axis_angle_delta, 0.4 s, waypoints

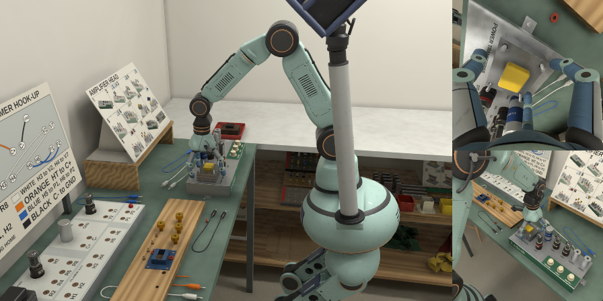R 417 66 935, 2 1 -100, 100 9 2, 101, tips 0 -78 146, 42 25 146, -42 25 146. Base. Camera -87 1375 1668, 27 -86 -42, -96 -29 -1

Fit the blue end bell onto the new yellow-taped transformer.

position: 0.0 0.0 4.6; rotation: -0.66 0.75 0.00 1.0; gripper: 10.1; thumb: 0.0 0.0 0.0; index: 0.0 0.0 0.0; middle: 0.0 0.0 0.0
base: 0.0 0.0 0.0
